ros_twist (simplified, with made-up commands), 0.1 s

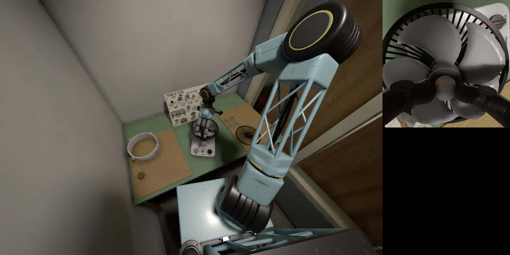R 594 -9 981, -2 1 -100, -87 50 2, 22, tips 0 -25 158, 30 120 161, 0 21 160, -30 123 158. Base. Camera 15 191 1700, 61 -10 -78, -16 -99 0

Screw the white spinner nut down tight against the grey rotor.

twist: {linear: {x: 0.000, y: 0.000, z: 0.000}, angular: {x: 0.00, y: 0.00, z: 0.00}}
gripper: {position: 0.020}
thumb: {thumb_x: 0.000, thumb_y: 0.019, thumb_z: -0.009}
index: {index_x: 0.000, index_y: 0.000, index_z: 0.000}
middle: {middle_x: 0.000, middle_y: -0.008, middle_z: -0.013}
ring: {ring_x: 0.000, ring_y: -0.016, ring_z: 0.016}
cmd_vel: {linear: {x: 0.000, y: 0.000}, angular: {z: 0.00}}
